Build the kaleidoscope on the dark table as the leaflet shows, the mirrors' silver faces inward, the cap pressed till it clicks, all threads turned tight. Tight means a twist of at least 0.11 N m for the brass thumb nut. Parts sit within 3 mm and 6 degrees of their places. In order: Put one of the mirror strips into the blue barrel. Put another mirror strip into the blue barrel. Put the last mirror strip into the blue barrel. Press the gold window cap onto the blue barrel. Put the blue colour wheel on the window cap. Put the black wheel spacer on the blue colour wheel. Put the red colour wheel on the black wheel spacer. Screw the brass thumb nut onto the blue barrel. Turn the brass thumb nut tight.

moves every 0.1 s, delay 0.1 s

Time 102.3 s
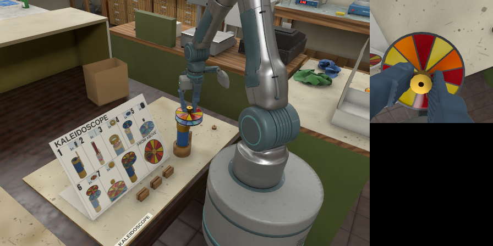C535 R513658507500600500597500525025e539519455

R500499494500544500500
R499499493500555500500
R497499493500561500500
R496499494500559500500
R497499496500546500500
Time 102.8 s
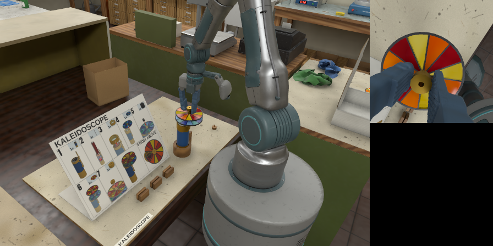C535 R513658505500600500586500450025e539518454

R498499497500531500500
R498499497500522500500
R498499498500520500500
R498499498500520500500
R498499498500523500500
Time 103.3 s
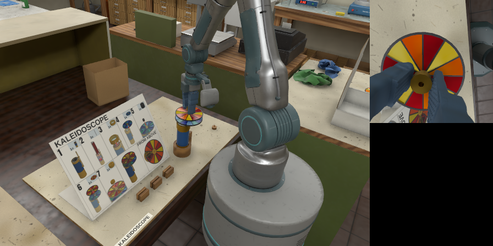C535 R511658503500600500544500410025e538518453

R496499498500537500500
R495499498500552500500
R494499500500561500500
R494499501500562501500
R495499503500562501500
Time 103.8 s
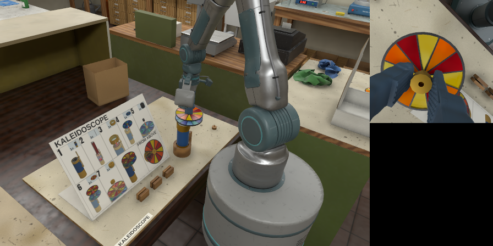C535 R509658503501600500471501404025e537518453

R496499503500560501500
R497499503500546500500
R498499501500531500500
R499499501500522501500
R500499501500520501500
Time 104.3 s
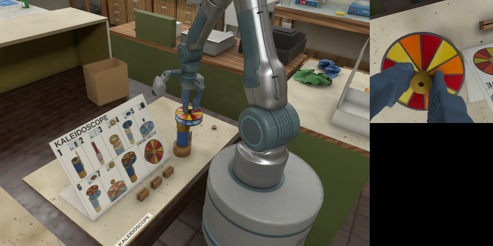C535 R507658505500600500407500462025e536519454

R500499501500520500500
R500499501500523500500
R500499502500537500500
R501499504500552500500
R502499505500561500500
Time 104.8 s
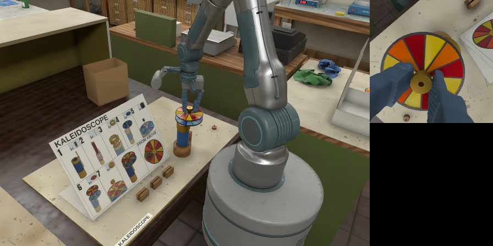C535 R507658506500600500400500507025e536520455

R504499504501562500500
R505499503501562499500
R505499502501559499500
R504499501500546499500
R503499500500531500500
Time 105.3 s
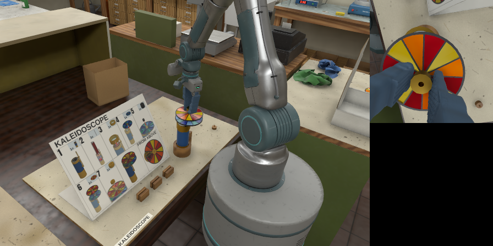C535 R509658509500600500460500592025e537520456

R502499499500522500500
R502499498500520500500
R502499499500521500500
R503499499500524500500
R504499498500537499500
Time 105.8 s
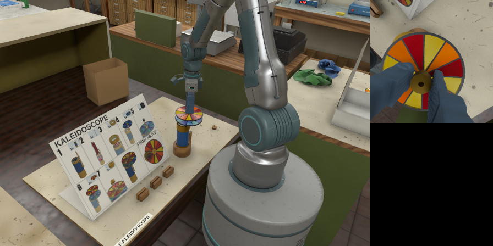C535 R510658509499600500505500600025e538520456

R505499496500548499500
R504499496500540500500
R502499497500523500500
R501499498500512500500
R500499498500510500500
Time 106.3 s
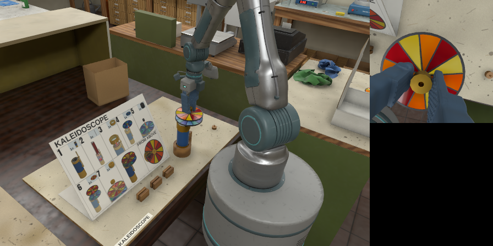C535 R512659509499600500562500579025e538519456

R501499498500510500500
R501499498500509500510
R500499498500506500500
R500499499
hold
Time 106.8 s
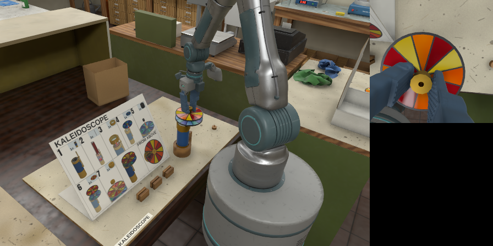C535 R513659508499600500573500568028e539519456

hold
hold
R500498501500488500500
R500498503500473500500
R497499504500457500500
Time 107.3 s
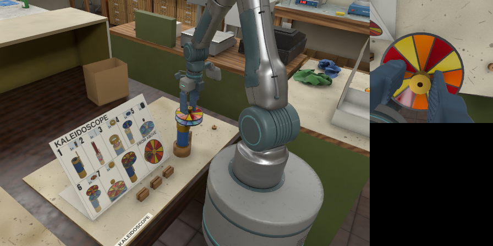C535 R512658509500600500566500575035e539519456

R494499502500445500500
R492499500500439500500
R491499499501438501500
R492499497500438501500
R493499495500438501500
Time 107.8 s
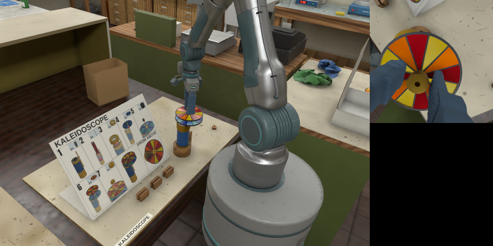C535 R509659510500600500472500596035e537520457

R494499493500437500500
R495499492500437501500
R496498491500438501500
R498498491500438501500
R500499490500438500500
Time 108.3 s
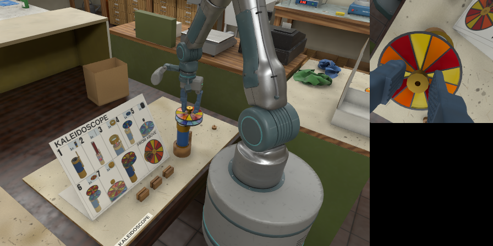C535 R506658507500600500401500517035e536520456

R502499490500438500500
R504499491500438500500
R506498492500438501500
R507499494500438500500
R508499495500438500500
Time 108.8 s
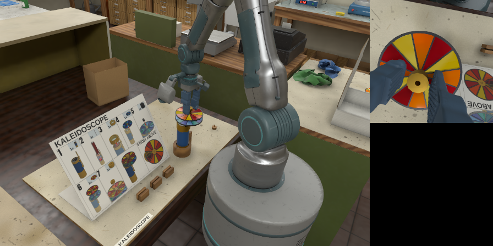C535 R508658503499600500441500419035e536519453

R508499497500438500500
R509499498500438500500
R510499501500437500500
R509499503500437499500
R507499505500438499500
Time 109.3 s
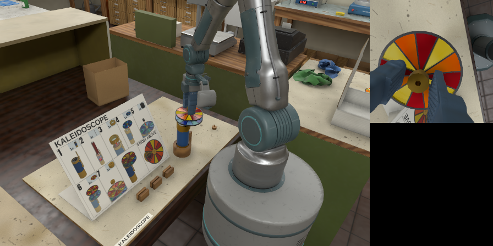C535 R512658503499600500547501412035e539518452

R506499505500438500500
R504499506501438500500
R502499507501440500500
R499498505501450500500
R497498503500463500486
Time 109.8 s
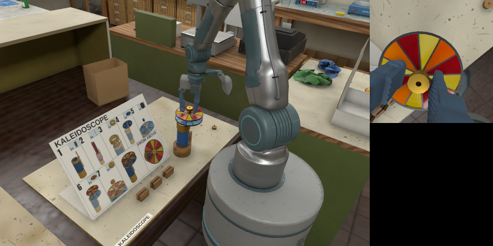C535 R514659506500600500600500500035e539518454

R497499501500480500500
hold
hold
hold
R500499498501500500496
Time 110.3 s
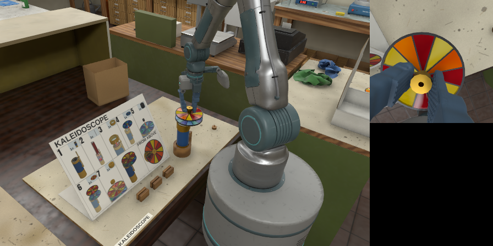C535 R513658507500600500597500525025e539519455

hold
hold
R500499497500513500500
R500499496500527500500
R500499494500543500500
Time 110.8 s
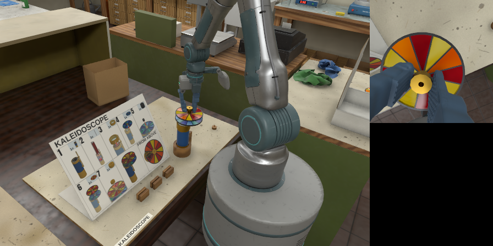C535 R513658507500600500599500514025e539519455

R499499493500554500500
R497499493500561500500
R496499493500562500500
R495499494500562500500
R495499495500562501500
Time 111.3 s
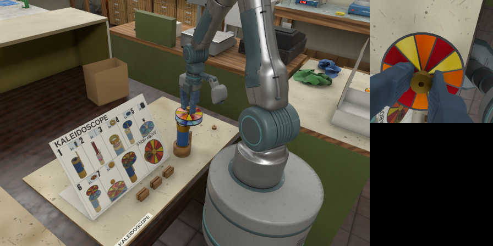C535 R512658504500600501566500424025e539518453

R494499497500563501500
R493499498500563501500
R493499500500562500500
R494499501500562500500
R495500503500562501500
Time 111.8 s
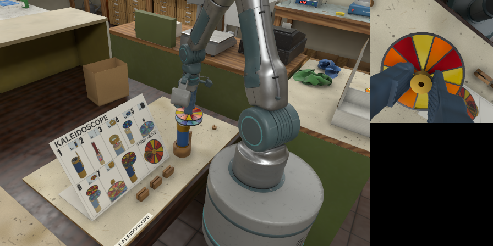C535 R509658503501600500461500408025e537518453

R496499503500560501500
R497499502500546500500
R498499502500531500500
R499499501500522500500
R500499501500520501500
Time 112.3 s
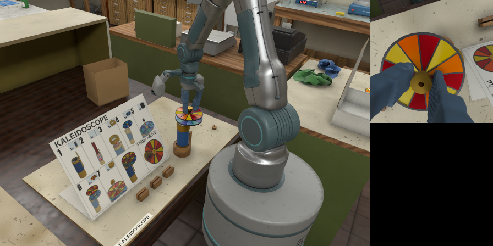C535 R507658505500600500406500466025e536519454

R500499501501520500500
R500499501501523500500
R500499503500537500500
R501499504500552500500
R503499505500561500500
